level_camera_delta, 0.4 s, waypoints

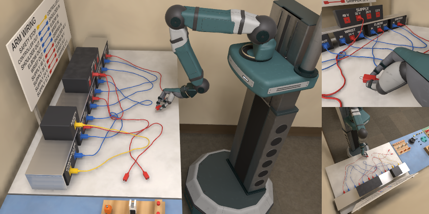R 7 973 1108, -59 68 -43, -59 0 81, 2, tips 15 34 124, 16 58 126, 7 44 66. Base. Camera 1814, 1 66 75, 100 -1 0

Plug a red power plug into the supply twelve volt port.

R500485500500500500498t502515495i503483494m500501497
